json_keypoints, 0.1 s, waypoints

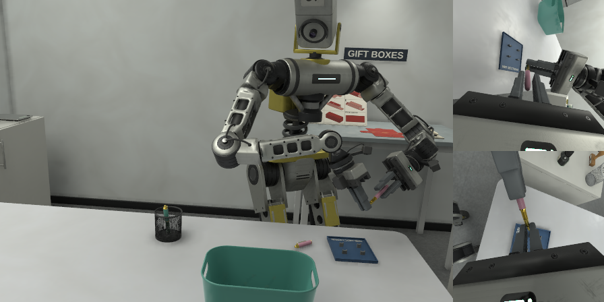R 422 -78 115, 38 39 -84, 92 -8 38, 7. L 415 -11 149, 10 -86 -50, -40 -49 77, 18. Base. Camera 1198 -893 528, -87 42 -25, 43 90 3
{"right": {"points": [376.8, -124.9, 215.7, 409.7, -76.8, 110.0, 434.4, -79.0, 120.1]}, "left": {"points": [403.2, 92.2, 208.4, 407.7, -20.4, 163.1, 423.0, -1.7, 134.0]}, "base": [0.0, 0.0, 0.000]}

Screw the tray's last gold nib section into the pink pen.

{"right": {"points": [377.2, -125.2, 215.8, 413.4, -77.5, 111.3, 431.9, -79.2, 118.9]}, "left": {"points": [403.0, 92.1, 208.7, 420.3, -19.8, 164.8, 409.7, -2.5, 132.8]}}
